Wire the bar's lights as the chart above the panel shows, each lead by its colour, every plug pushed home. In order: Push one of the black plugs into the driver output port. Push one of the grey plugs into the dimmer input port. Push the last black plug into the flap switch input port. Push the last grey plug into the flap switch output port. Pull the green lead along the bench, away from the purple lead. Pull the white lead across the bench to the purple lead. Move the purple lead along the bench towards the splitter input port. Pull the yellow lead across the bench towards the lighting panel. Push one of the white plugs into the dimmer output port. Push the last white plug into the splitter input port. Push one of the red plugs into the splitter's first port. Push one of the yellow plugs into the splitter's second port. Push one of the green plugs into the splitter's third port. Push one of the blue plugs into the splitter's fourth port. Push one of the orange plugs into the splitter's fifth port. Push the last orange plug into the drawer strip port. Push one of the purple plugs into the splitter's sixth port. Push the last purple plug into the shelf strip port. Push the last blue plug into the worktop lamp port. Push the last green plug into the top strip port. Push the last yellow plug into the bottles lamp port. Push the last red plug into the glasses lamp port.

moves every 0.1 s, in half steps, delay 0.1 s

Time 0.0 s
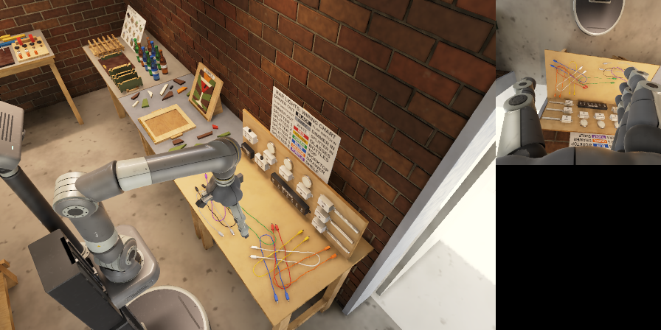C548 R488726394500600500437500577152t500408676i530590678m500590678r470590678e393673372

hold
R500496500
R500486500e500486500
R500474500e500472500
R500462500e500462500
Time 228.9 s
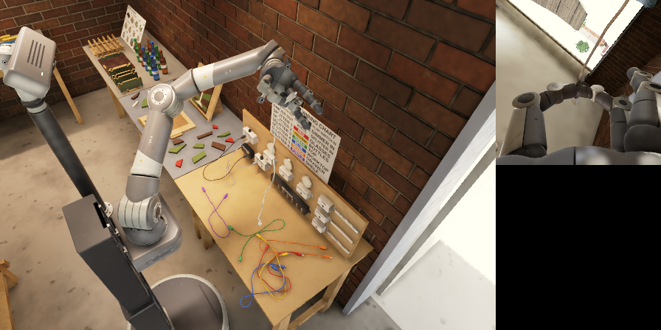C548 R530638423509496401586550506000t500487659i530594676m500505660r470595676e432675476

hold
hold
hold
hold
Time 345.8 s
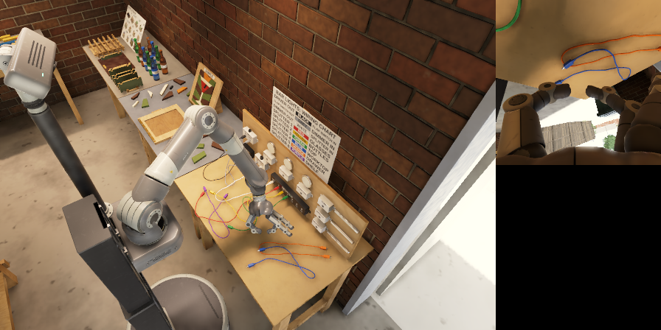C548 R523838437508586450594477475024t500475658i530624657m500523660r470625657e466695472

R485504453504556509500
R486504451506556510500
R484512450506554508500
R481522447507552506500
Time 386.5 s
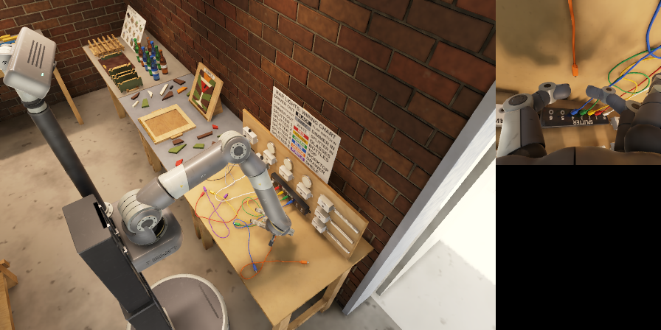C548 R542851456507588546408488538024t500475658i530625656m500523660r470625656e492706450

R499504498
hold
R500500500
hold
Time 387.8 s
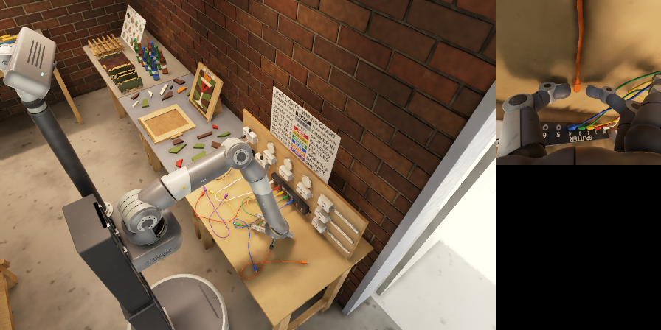C548 R542863458509588546407490537024t500475658i530625656m500523660r470625656e494716451

hold
R500500500t500504500m500496500
Rt500505500m500495500
Rm500495500
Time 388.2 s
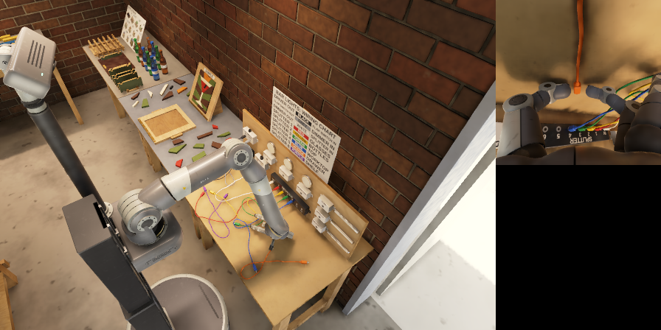C548 R542863458509588546408491537021t500477658i530625656m500521660r470625656e494716451

Rt500504500m500495500
Rt500503500m500495500
Rt500503500m500495500
Rt500504500m500495500
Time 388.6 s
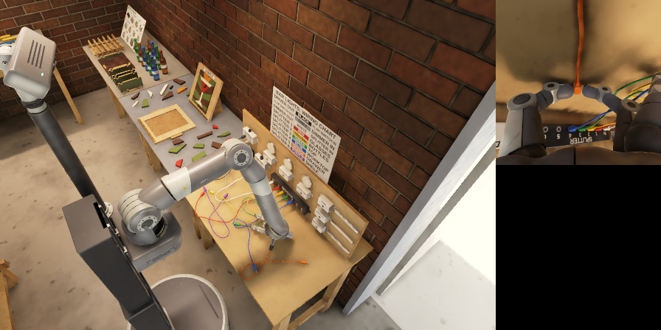C548 R542863458509588546408491537010t500481658i530625656m500515660r470625656e494716451

Rt500504500m500500501
Rt500504497i500497503m500492495r500497503
Rt500509493i500493506m500482488r500493506
Rt500514490i500493506m500475483r500493506
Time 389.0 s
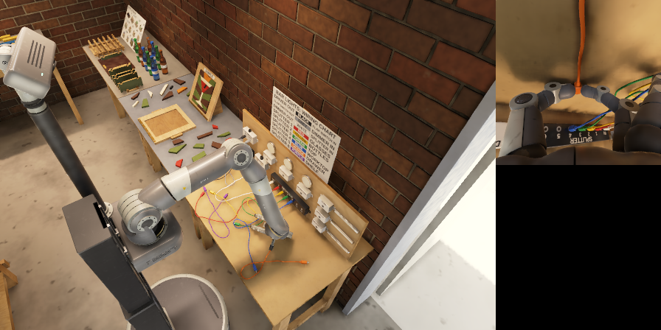C548 R542863458509588546408491537006t500483658i530624658m500513659r470624658e494715451

Ri500492506m500477485r500492506
Rt500514491i500492506m500477486r500492506
Rt500513492i500492506m500480488r500492506
Rt500511494i500492505m500483491r500492505
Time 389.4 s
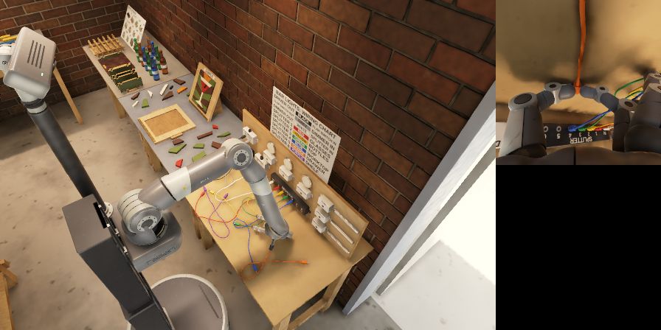C548 R542863458509588546408491537006t500483658i530614665m500512659r470614666e494715451

Rt500513493i500492505m500480489r500492505
Rt500514491i500492505m500478486r500492505
Rt500516490i500492505m500476484r500492505
Rt500517489i500492505m500474483r500492504
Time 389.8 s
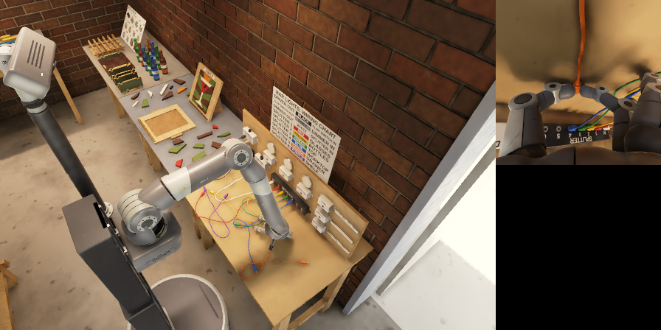C548 R542862458509588546408490537005t500483658i530611668m500512660r470604672e494715451

Ri500492505r500495502
Ri500492505r500497501
Rt500518489i500492505r500496501
hold
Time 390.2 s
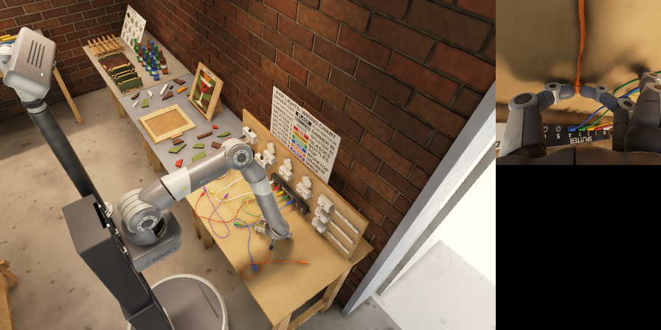C548 R542862458508588546408489537005t500483659i530610669m500512660r470598675e494715451

R502490501
R502472501
R504452501501502498500i500492504m500473482
R503438503500502500500t500515491i500494503m500478486r500499501
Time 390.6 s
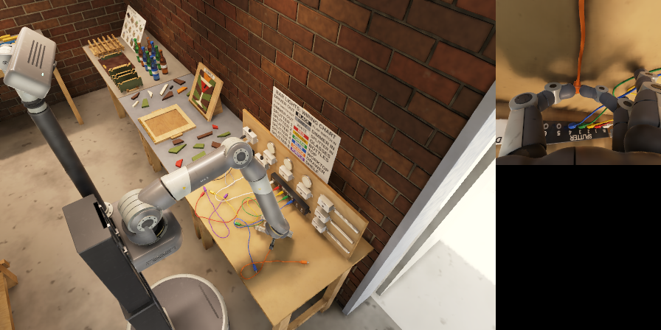C548 R542858458509588546408490537005t500483659i530603673m500512661r470594676e492710451

R506428510502510507500t500511493i500492504m500483490r500496502
R514418524507520514500t500510494i500493503m500485491r500497502
R518432534512532524500t500512493i500496502m500482490r500499500
R517460538517540529500t500514492m500480488r500502499
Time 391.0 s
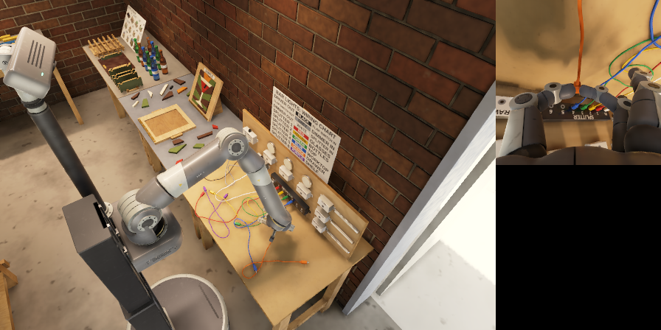C548 R544842461508587548414482547005t500483659i530594677m500512661r470592678e489697448

R517486538520542528500t500515491m500478486
R517500538522542526500t500517489i500500499m500475483
R523518539523538523500t500518488m500473481
R533538540520530518500r500501500e529554483
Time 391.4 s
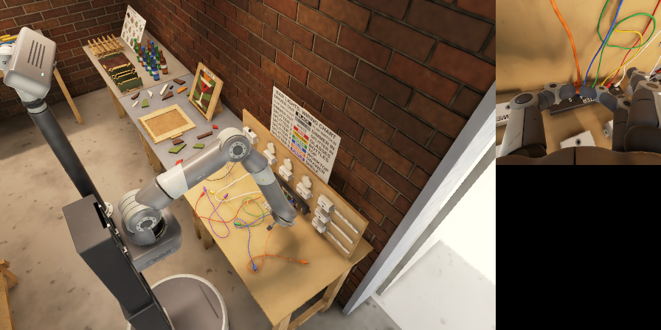C548 R548839470508581559439458567005t500483659i530593677m500512661r470593677e494700442

R536548536514520510500i500501500e525562492
R530544528509512504500
R518528517504506501500
R509512504
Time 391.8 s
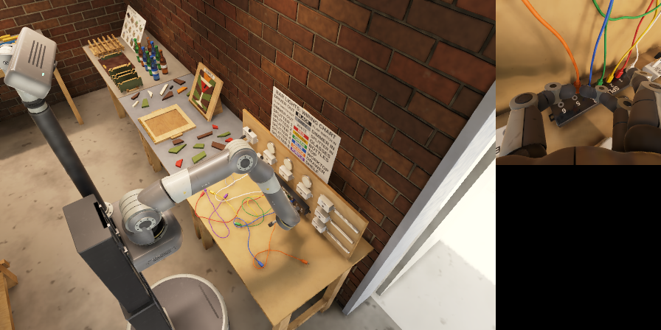C548 R555848477510576564452447570005t500483659i530595676m500512661r470594676e498711441

R501502502t500517489m500476483
Rt500513492i500497501m500480488r500497501
Rt500510494i500496502m500486492r500496502
Ri500498501r500498501
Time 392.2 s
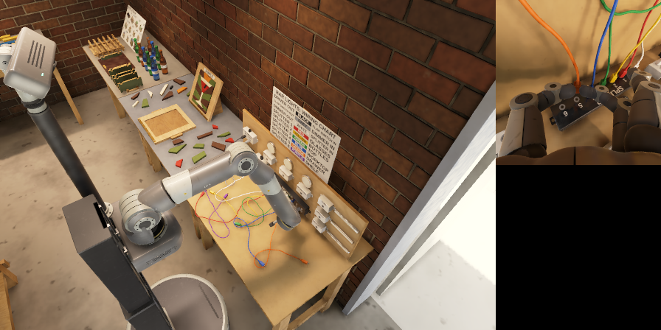C548 R556849478511576564452447570005t500483659i530593677m500512661r470593677e498711441

Ri500501500r500501500
R505498503500498500500i500502499r500502499
R514496508499496502500
R520496509499494502500
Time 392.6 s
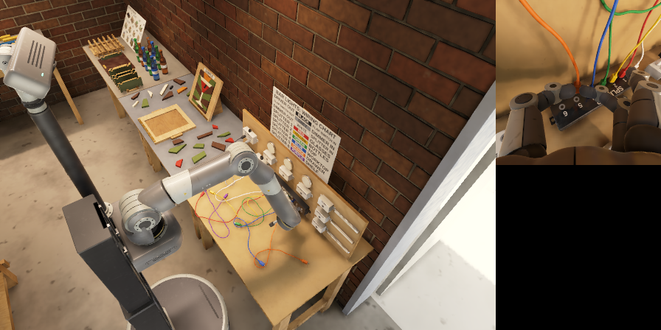C548 R556849479510576564451447570005t500483659i530593677m500512661r470593677e498712441

R522498512
R517500513
R513498512
R510500509
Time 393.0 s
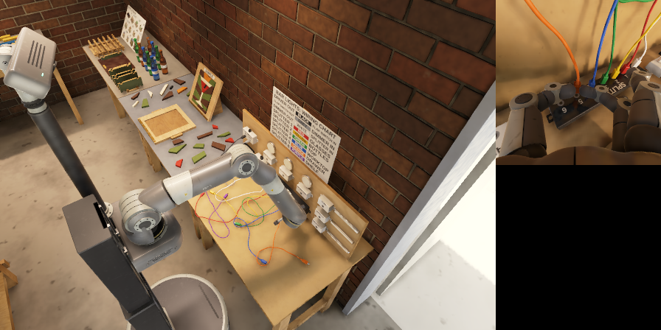C548 R560848481508576564450447569005t500483659i530593677m500512661r470593677e499715441

R509502506
R507502504
R507500506
R507498506
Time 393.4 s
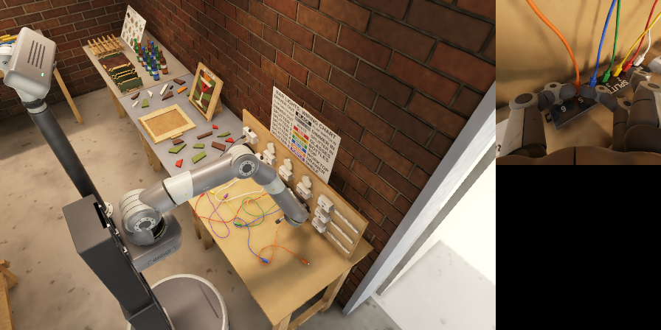C548 R562849482508576564450447569005t500483659i530593677m500512661r470593677e499716441

R507498506i500501499m500485491r500501499
R509498506t500512493m500482489
R510498509t500513491m500480487
R510498509t500515490m500478485
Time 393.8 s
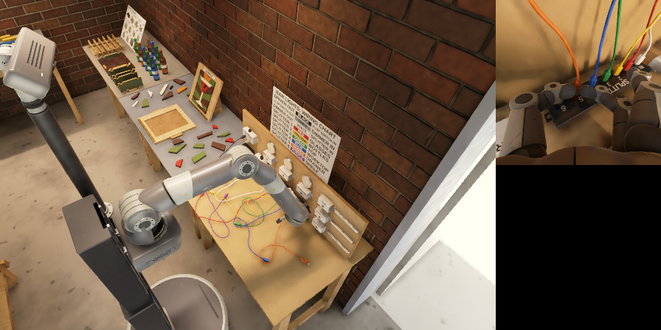C548 R563849483508576564450447569005t500483659i530594676m500512661r470594676e499716441

R512498509t500517489m500475483
R513498512t500518488m500473481
R515498512
R517498515
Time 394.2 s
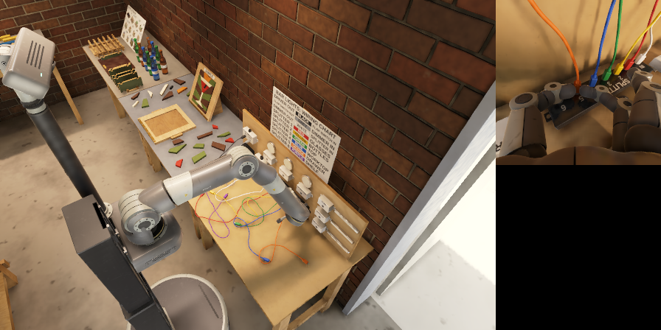C548 R564849483508576564450447569005t500483659i530594676m500512661r470594676e499717441

R515498512
hold
hold
R513498512
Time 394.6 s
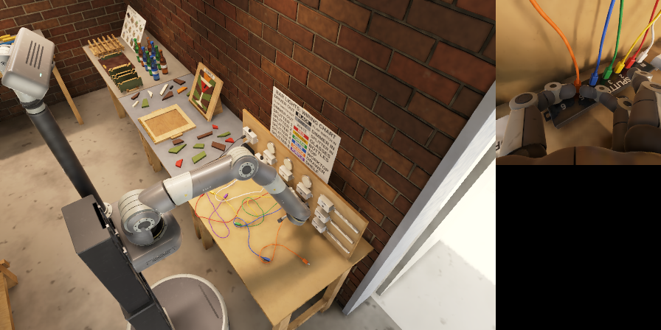C548 R565849484507576564450447569005t500484659i530594676m500512661r470594676e499718441

hold
Rt500517489m500474482
R506498508t500508495m500487493
R501498504t500499500m500499500
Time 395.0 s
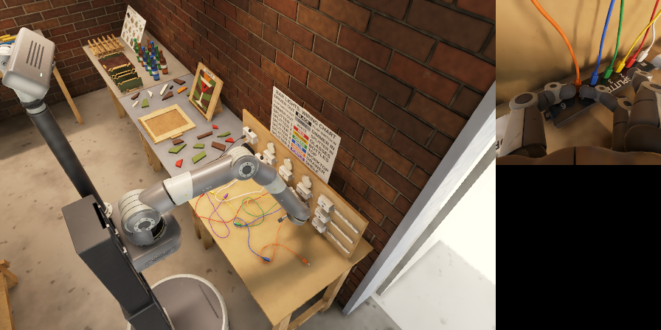C548 R565848484508576564450447569005t500483659i530594676m500512661r470594676e499717441

R499500504t500498500m500502500
R499500504500500500500t500497500m500503500
R492490492t500496500m500505500
R482476475t500491500i500510495m500509500r500510495
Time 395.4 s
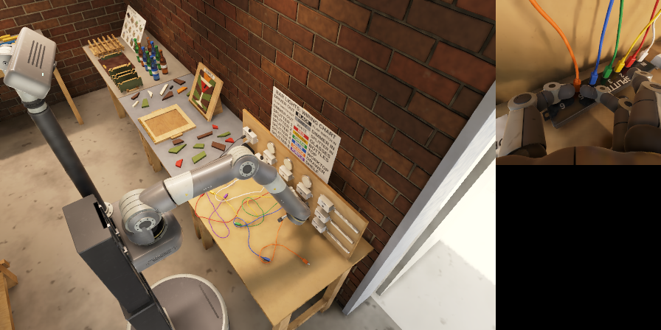C548 R564848484508576564450447569010t500481659i530594676m500514661r470594676e499716441

R472466458500502500500t500493499i500520489m500509499r500520489
R461462442498504499500t500496499
R451464425495508497500i500515490r500515490
R441470410493512496500i500512491m500501500r500512492
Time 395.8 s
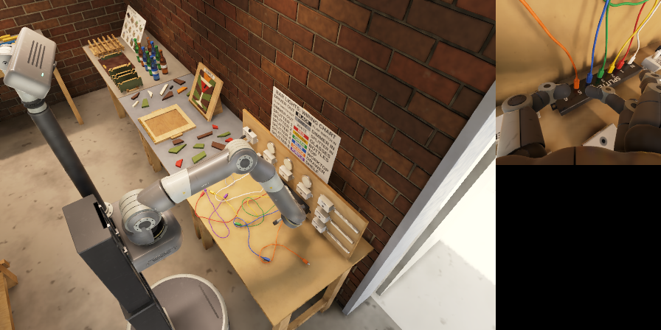C548 R556840471512577562452449572025t500475658i530614665m500523660r470614665e497702438

R449478396489522493500t500501500i500510493r500510493e477434492
R470484385482530491500t500501500i500506495r500506495
R504494388476538490500i500502498
R540504395471546491500i500501499r500502498
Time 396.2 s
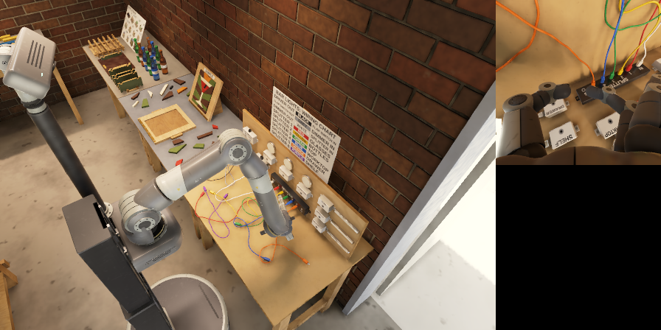C548 R550836447530582548467462586024t500475658i530621660m500523660r470621660e492691437

R561512400469548492500r500503497
R568518406469546494500i500505496e491524541
R560534414472542497500r500505496e500546539
R546552425478534498500i500502498
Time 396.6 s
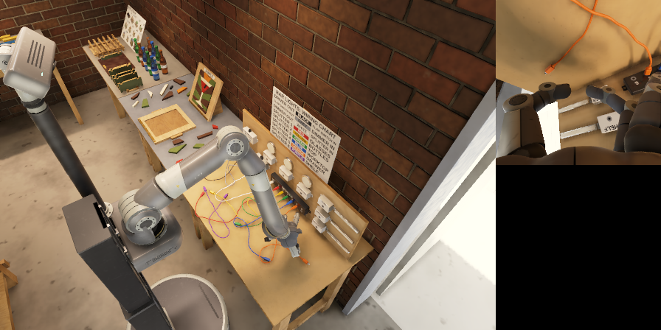C548 R564841425544588517497482598024t500475658i530624657m500523660r470622660e492695443

R530558442484522498500r500503497
R514552460490512497500
R506536479494506498500
hold
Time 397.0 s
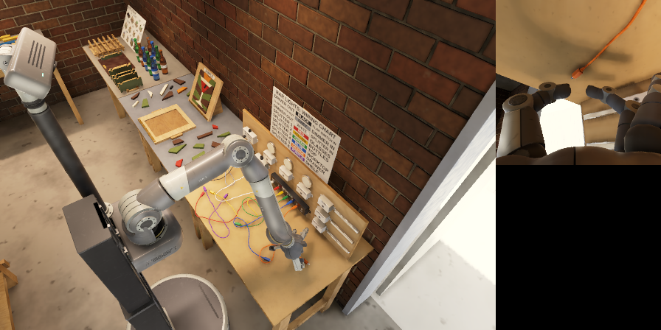C548 R567852415545589505508490599024t500475658i530625657m500523660r470624657e495706445

R502504501
hold
R500500500
hold
hold
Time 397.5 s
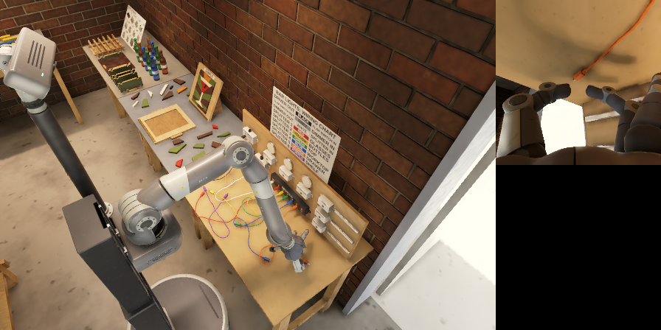C548 R568852415546589505508490599024t500475658i530625657m500523660r470625657e495707445

R502502501500504500500
R503504503500512500500
R503504505500520500500
R503506505500524500500
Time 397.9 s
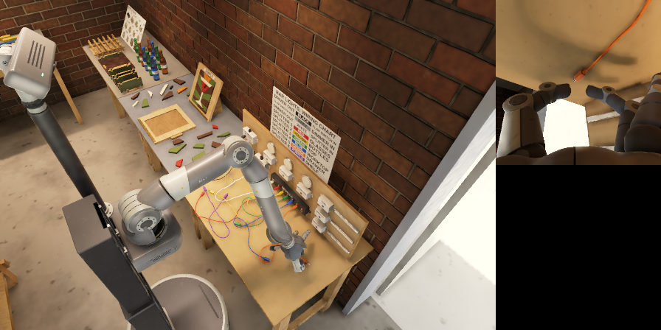C548 R568853416546589501517490598024t500475658i530625657m500523660r470625657e494707446

R505506503500524500500
R505506503500524500500
R505506503500524500500
R505506505500524500500
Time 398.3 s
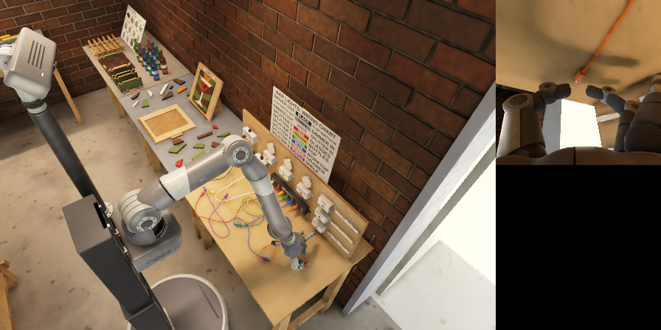C548 R569854416545589493535490593024t500475658i530625657m500523660r470625657e494708447

R505506505500524500500
R505506503498524499500
R505506503498524499500
R503506503500522500500
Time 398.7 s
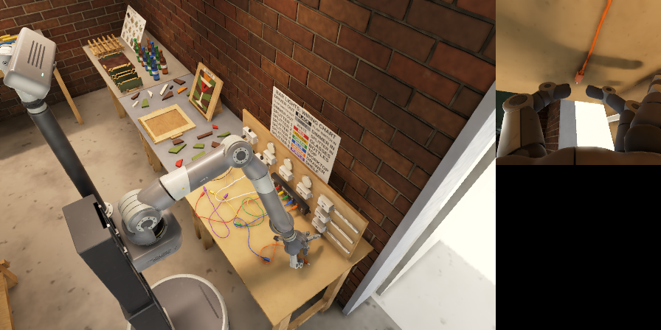C548 R570856417543589484551491585024t500475658i530625657m500523660r470625657e494709448

R505506503500522500500
R505508503500524500500
R505512503500522500500
R505516503500518500500
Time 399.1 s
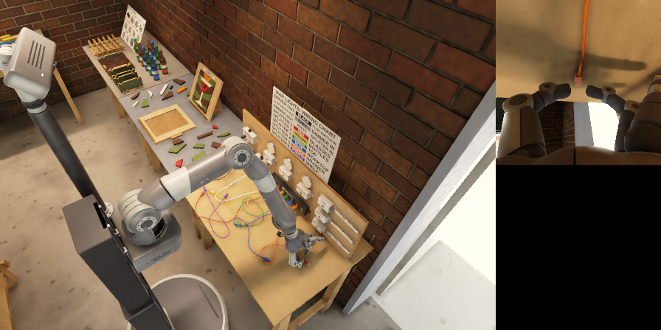C548 R571858418540589477566490575024t500475658i530625657m500523660r470625657e495711447

R503522503500512500500
R500526500
R500518500
R500508500
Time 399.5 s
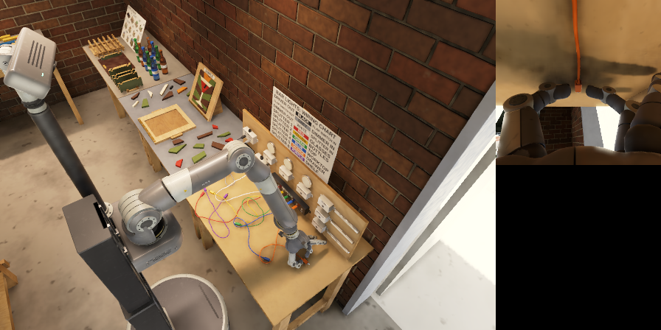C548 R572862418538589474570491571024t500475658i530625657m500523660r470625657e496716448

hold
Rm500499500
Rt500505500m500495500
hold
Rm500495500
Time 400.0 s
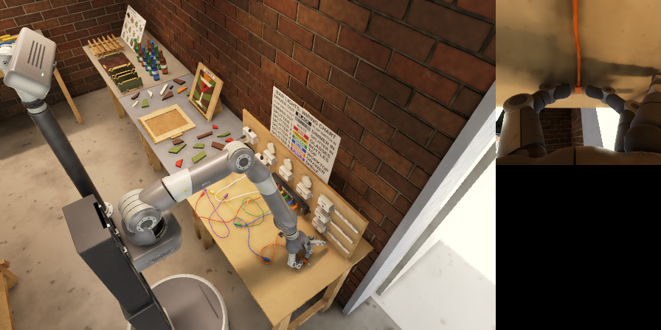C548 R572863418538589475569490571019t500477658i530625657m500520660r470625657e496717448

Rt500503500m500495500
Rt500503500m500495500
Rt500503500m500495500
Rt500504500m500495500
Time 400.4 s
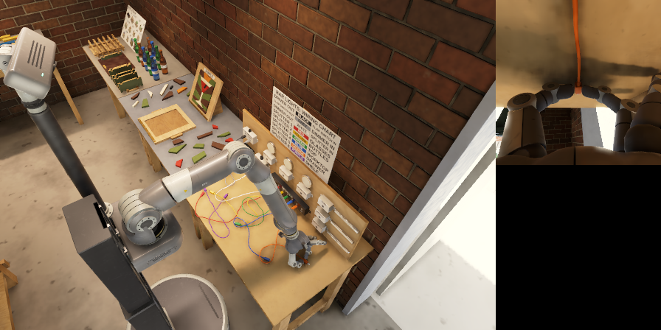C548 R572863418538589475569490571010t500481658i530625657m500514660r470625657e496717448

Rt500504500m500499500
Rt500502498i500498502m500495497r500499501
R500500500i500496504r500496503
Rt500502498m500493497r500495505
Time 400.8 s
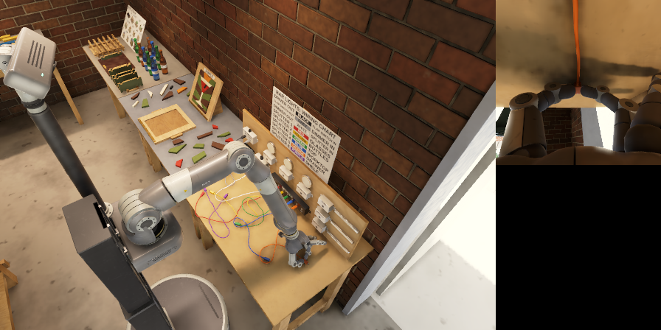C548 R572863418538589475569490571006t500483658i530624657m500513660r470624657e496716448

Rt500503499r500495504
Ri500498501r500495504
Rt500504498i500498501m500494497
Rt500505498i500497502m500493497r500497503
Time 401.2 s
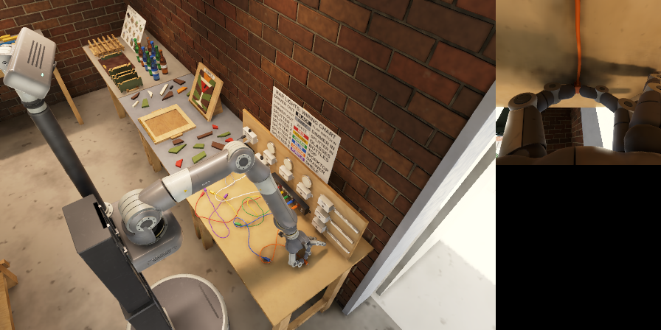C548 R572862418538589475569490571006t500483658i530620661m500512660r470618663e496716448

R500490500t500505497i500495504m500492496r500497503
R500470500t500506497i500494504m500491496
R502452501501498498500i500494504m500490495r500501499
R501442502501496498500t500507496i500494504m500489494r500501499
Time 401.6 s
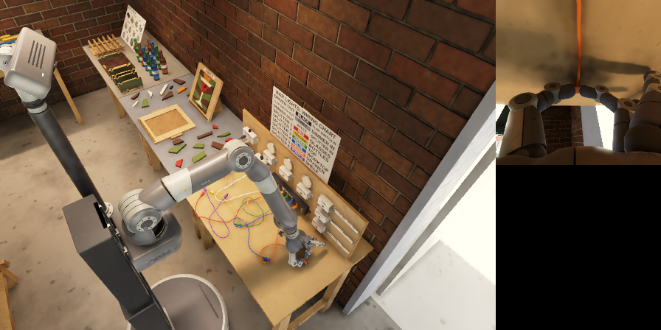C548 R572858418539589475569490572006t500483658i530614665m500512660r470615665e494711448

R499434510502486499500t500508496i500493504m500488494r500498501
R501426519505472495500i500492505m500488493r500497502
R500436525510460494500t500509495i500492505m500487493r500498501
R499456529512452493500i500494504m500486492
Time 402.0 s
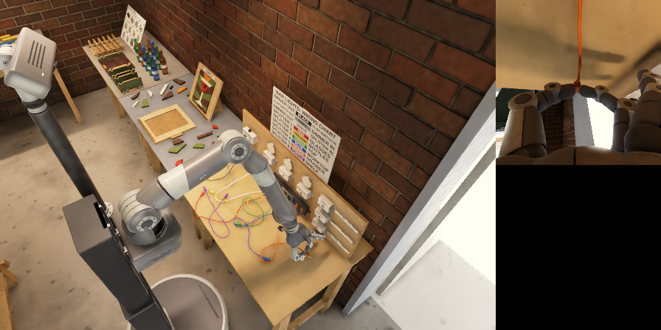C548 R572843421545588484557486581005t500483658i530606670m500512660r470608670e491697446

R499476529514448493500i500495503
R497490528516446496500t500510494i500498501m500485491r500505496e517486459
R495498526515446498500t500511494i500501500m500484491r500507495
R495500526517446498500i500502499m500484490
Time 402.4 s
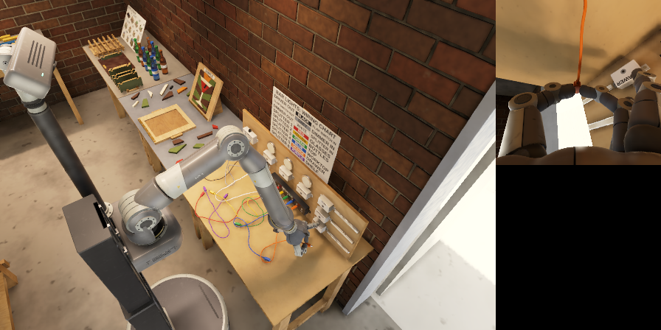C548 R572838428549586512521475595005t500483658i530600674m500512660r470605672e493693438

R499500527516446500500t500511493i500502499m500483490
R499498527516446502500t500512493m500482489
R503502528518446503500m500481488e531528444
R506510531517448505500
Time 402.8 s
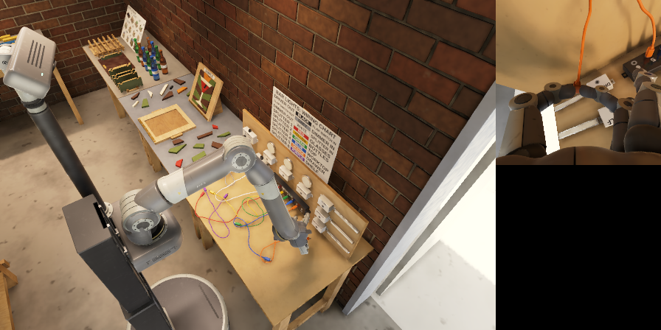C548 R571838435539583540482465592005t500483658i530603673m500512660r470607671e499695425

R514526533513454505500t500513492i500499500m500480488
R526542536511462505500
R528548534509470504500t500514491i500498501m500479486r500504497
R525542529507478504500i500497501m500478486r500503498
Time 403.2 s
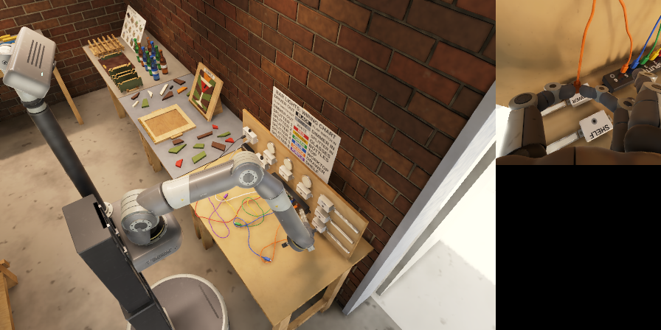C548 R574844443520580557455455578005t500483659i530602673m500512661r470607671e505711420

R518526519504488501500t500515490i500497502m500477485
R506510508502496501500m500477484r500503498
Rt500513492i500496502m500480488r500502499
Rt500510494i500494503m500486491r500499500
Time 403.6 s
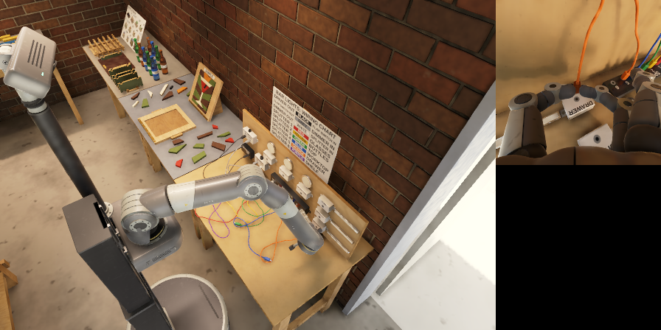C548 R577849446513579560450453573005t500483659i530599675m500512661r470607671e507718419

Rt500508495i500495502m500488493r500499500
Ri500498501
R500500500r500496502
R507498504500498500500r500494503
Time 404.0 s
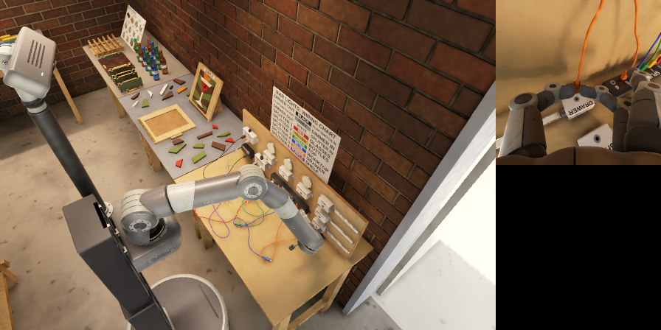C548 R577849446514579560450453573005t500483659i530594677m500512661r470606671e507718419

R516498508500492500500
R520498511498492499500r500495502
R519498513r500496502
R517498513500500500500r500496502
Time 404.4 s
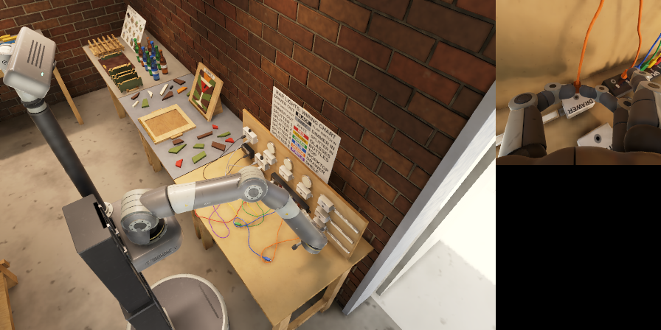C548 R580848448511579560447453571005t500483659i530594677m500512661r470599675e507721419

R514500510
R513502507
R508502508
R506500508
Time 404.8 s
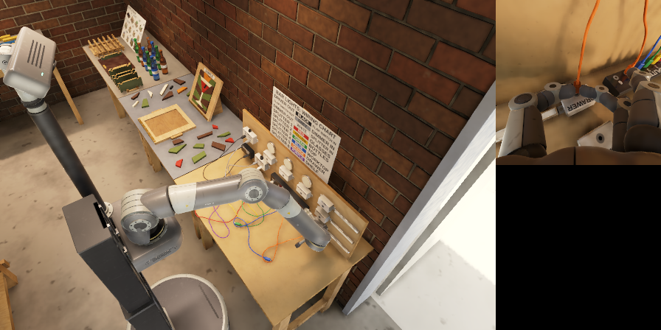C548 R584849450511579560447453571005t500483659i530594677m500512661r470596676e507723420

R507498506
R507498506t500509495m500486492r500499500
R508498508t500511493m500484490
R510498509t500512492m500481488
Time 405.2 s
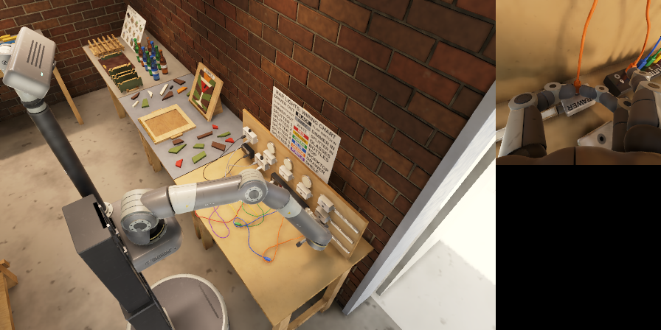C548 R584849451511579560447453571005t500483658i530594677m500512661r470595676e507724420

R510498509t500514491m500479486
R510498509t500515490m500477484
R512498511t500517489m500475482
R513498512
